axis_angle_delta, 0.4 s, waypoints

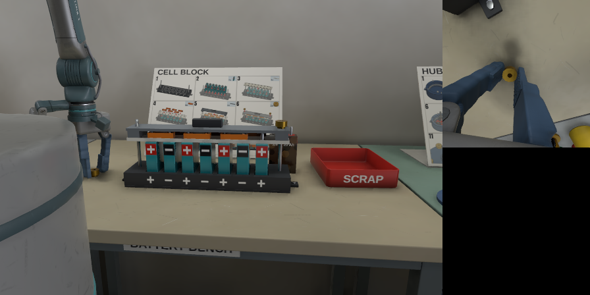R 528 -36 814, -1 0 -100, -58 82 0, 24. Base. Camera -311 -275 1079, 96 -11 -25, -12 -99 -1

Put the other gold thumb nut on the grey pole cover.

position: -1.1 -2.5 7.0; rotation: 0.02 -0.02 1.00 18.3; gripper: 0.0
base: 0.0 0.0 0.0
